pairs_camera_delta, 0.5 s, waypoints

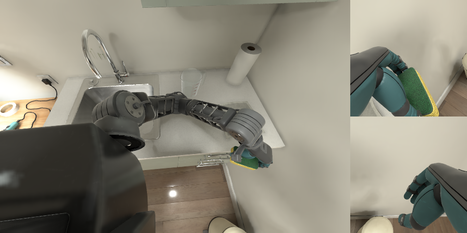R 387 421 280, 0 50 86, 92 34 -20, 30, tips 15 24 124, 21 69 125, 4 69 125, -12 70 122. L 279 167 466, 0 50 86, -94 -30 17, 84, tips 16 8 124, 21 -90 125, 4 -92 125, -13 -87 121. Base. Head 84 60. Camera 1523, 0 -50 -86

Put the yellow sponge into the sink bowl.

R: position x=+0 y=-1 z=+0 grip=-1 thumb thumb_x=+0 thumb_y=+1 thumb_z=+0 index index_x=+0 index_y=+0 index_z=+0 middle middle_x=+0 middle_y=+0 middle_z=+0 ring ring_x=+0 ring_y=+0 ring_z=+0 | L: position x=+0 y=+0 z=+0 grip=-15 thumb thumb_x=+0 thumb_y=-4 thumb_z=+1 index index_x=+0 index_y=+2 index_z=+0 ring ring_x=+0 ring_y=+2 ring_z=+0 | base forward=-6 left=+0 turn_left=+10.1
